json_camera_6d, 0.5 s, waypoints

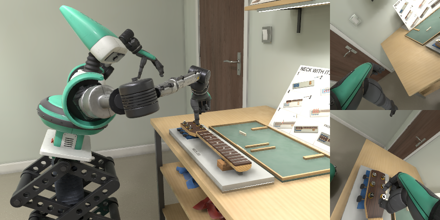R 128 39 1222, 6 97 24, 12 -24 96, 12, tips 15 28 124, 15 66 125, 6 43 74, -10 41 66, -21 39 60. L -73 -173 1542, 5 97 25, -96 11 -24, 96, tips 15 12 123, 21 -106 124, 4 -106 125, -13 -107 122, -28 -104 102. Base. Camera 432, -5 -97 -25
{"right": {"position": [0.128, 0.039, 1.222], "rotation": [-0.991, 0.025, 0.133, 0.123, -0.243, 0.962], "gripper": 0.012, "thumb": [0.015, 0.028, 0.124], "index": [0.015, 0.066, 0.125], "middle": [0.006, 0.043, 0.074], "ring": [-0.010, 0.041, 0.066], "little": [-0.021, 0.039, 0.060]}, "left": {"position": [-0.073, -0.173, 1.542], "rotation": [0.259, 0.229, -0.938, -0.965, 0.108, -0.240], "gripper": 0.096, "thumb": [0.015, 0.012, 0.123], "index": [0.021, -0.106, 0.124], "middle": [0.004, -0.106, 0.125], "ring": [-0.013, -0.107, 0.122], "little": [-0.028, -0.104, 0.102]}, "base": [0.000, 0.000, 0.000]}

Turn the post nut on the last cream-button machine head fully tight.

{"right": {"position": [0.139, 0.038, 1.225], "rotation": [-0.507, 0.237, -0.829, -0.861, -0.082, 0.503], "gripper": 0.013, "thumb": [0.015, 0.028, 0.125], "index": [0.015, 0.065, 0.126], "middle": [0.006, 0.044, 0.074], "ring": [-0.010, 0.042, 0.065], "little": [-0.021, 0.039, 0.060]}, "left": {"position": [-0.073, -0.173, 1.542], "rotation": [0.258, 0.226, -0.939, -0.965, 0.106, -0.239], "gripper": 0.096, "thumb": [0.015, 0.012, 0.123], "index": [0.021, -0.106, 0.124], "middle": [0.004, -0.106, 0.125], "ring": [-0.013, -0.107, 0.122], "little": [-0.028, -0.104, 0.102]}, "base": [0.000, 0.000, 0.001]}
